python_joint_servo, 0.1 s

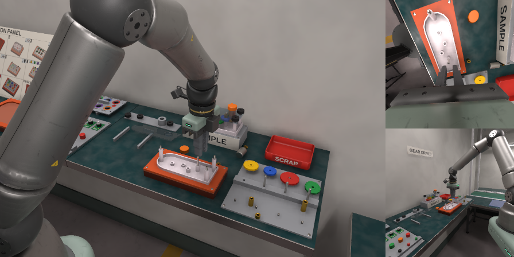R joints 87 30 43 109 -27 51 -76, 326 -382 101, 0 0 -100, 71 -71 0, 15. Torso joints 516. Base. Camera -342 -247 601, 83 -14 -54, -16 -99 0
arm.servo_j([1.525, 0.529, 0.756, 1.905, -0.465, 0.887, -1.318])
arm.gripper.move(0.015)
torso.move(0.516)
base.move(0.000, 0.000, 0.000)

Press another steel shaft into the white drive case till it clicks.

arm.servo_j([1.575, 0.583, 0.720, 1.804, -0.472, 0.931, -1.407])
